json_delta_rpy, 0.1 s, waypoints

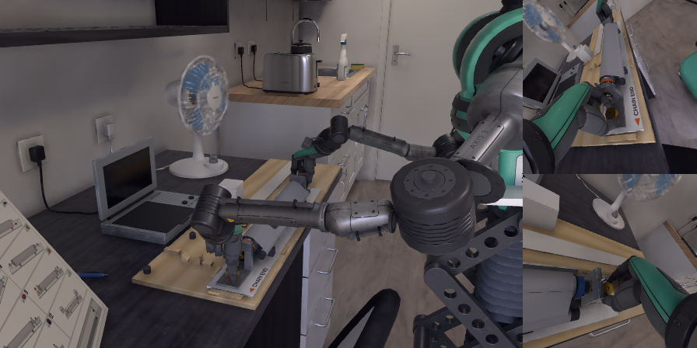R 509 -222 45, 8 -6 -100, 86 -49 10, 11, tips 16 29 124, 15 65 125, 7 45 63, -11 42 56, -22 42 51. L 502 304 43, 1 -9 -100, -30 95 -9, 10, tips 17 -32 124, 15 -68 125, 6 -45 63, -10 -43 56, -22 -42 51. Base. Camera 182 1004 511, 33 -89 -33, -94 -35 0

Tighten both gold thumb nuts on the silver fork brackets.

{"right": {"position": {"x": -0.1, "y": 0.5, "z": 0.6}, "rotation": {"roll": -0.6, "pitch": 0.0, "yaw": -8.0}, "grip": 0.00, "thumb": {"thumb_x": 0.9, "thumb_y": 14.9, "thumb_z": -4.6}, "index": {"index_x": 3.1, "index_y": -16.8, "index_z": -5.6}, "middle": {"middle_x": 0.0, "middle_y": 0.0, "middle_z": -0.1}, "ring": {"ring_x": 0.7, "ring_y": -0.5, "ring_z": 0.5}, "little": {"little_x": 0.8, "little_y": -0.9, "little_z": 0.5}}, "left": {"position": {"x": 1.4, "y": -2.8, "z": 2.7}, "rotation": {"roll": -1.0, "pitch": -0.2, "yaw": -8.5}, "grip": 0.00, "thumb": {"thumb_x": -1.6, "thumb_y": -16.5, "thumb_z": -5.1}, "index": {"index_x": 1.4, "index_y": 12.9, "index_z": -3.2}, "middle": {"middle_x": 0.0, "middle_y": 0.2, "middle_z": 0.6}, "ring": {"ring_x": -0.2, "ring_y": -0.4, "ring_z": -0.4}, "little": {"little_x": 0.5, "little_y": 0.1, "little_z": 0.1}}, "base": {"forward": -0.3, "left": -0.1, "turn_left": 0.0}}
